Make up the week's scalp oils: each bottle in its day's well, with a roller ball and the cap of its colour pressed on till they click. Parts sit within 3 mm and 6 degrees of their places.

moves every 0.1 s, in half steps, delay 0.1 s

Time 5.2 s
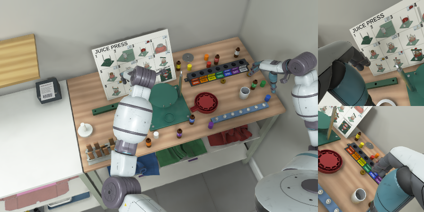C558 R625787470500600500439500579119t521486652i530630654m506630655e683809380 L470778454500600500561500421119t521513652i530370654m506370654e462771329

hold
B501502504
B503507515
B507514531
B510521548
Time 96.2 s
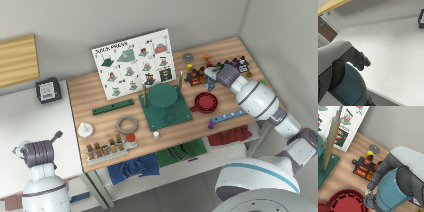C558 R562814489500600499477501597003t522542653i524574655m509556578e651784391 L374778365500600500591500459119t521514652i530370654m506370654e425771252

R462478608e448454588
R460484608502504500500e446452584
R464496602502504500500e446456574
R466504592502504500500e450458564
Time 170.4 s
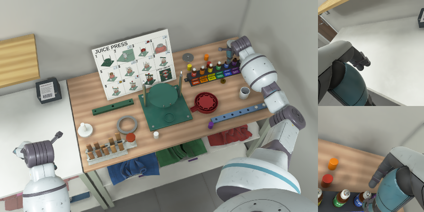C558 R600820540500600500513500599015t521534653i523582655m508555589e638777407 L374778366500600500591500459119t521514652i530370654m506370654e425771252

R512426462500488500500m500500503
R520452440498488500500
R536488420498486500500m500500502
R548516408498482500500e558536416
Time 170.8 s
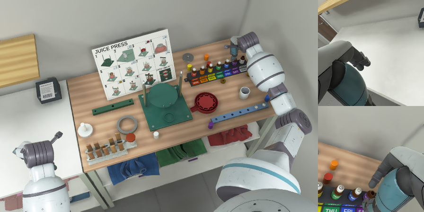C558 R602809532500600500506500600014t521534653i523582655m508555592e643778403 L374778365500600501591500459119t521514652i530370654m506370654e425771252

R564534406498482500500
R574536410498482500500
R580538414498482500500
R578540416498480500500
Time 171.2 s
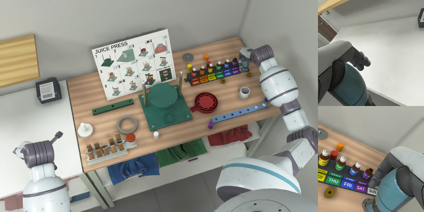C558 R615815514500600501493499600014t521534653i523582655m508555592e654785385 L374778365500600501591500459119t521514652i530370654m506370654e425771252

R568536410498482502500
R558532402498482502500
R542530392498484500500e538516392
R532526388498486500500e534512392
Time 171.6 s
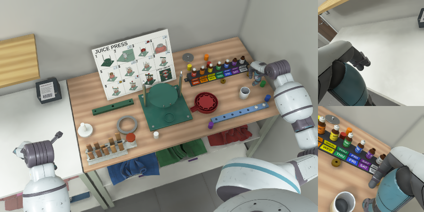C558 R629821495500600500480500598014t521534653i523582655m508555592e662790366 L374778366500600501591500459119t521514652i530370654m506370654e425771252

R522524392498490500500e526512396
R516524402e516516400
R510528422498498502500e508514420
R508528446
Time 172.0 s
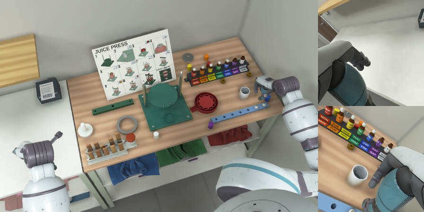C558 R633827473500600501475499597014t521534653i523582655m508555592e668794340 L374778365500600501591500459119t521514652i530370654m506370654e425771252

R504522472
R502518488
hold
hold
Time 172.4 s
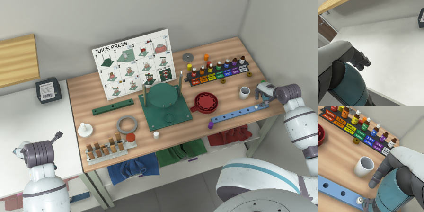C558 R634830469500600500475500597014t521534653i523582655m508555592e668795336 L374778365500600501591500459119t521514652i530370654m506370654e425771252

hold
hold
R502516500
R502532502
R502548502
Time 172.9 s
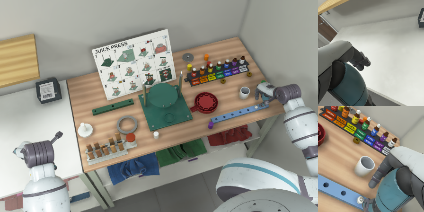C558 R634831469500600500474500597014t521534653i523582655m508555592e668795336 L374778365500600501591500459119t521514652i530370654m506370654e425771252

R502550502
R500544500
R500532500
R500520500
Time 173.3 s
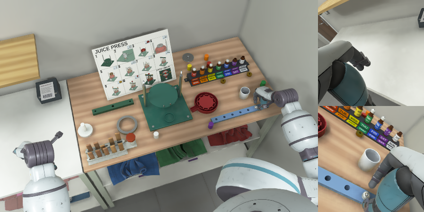C558 R634840469500600499475500597014t521534653i523582655m508555592e666798335 L374778366500600500591500459119t521514652i530370654m506370654e425771252

R500512500
R500506500
R500502500
Rt500501500i500499500
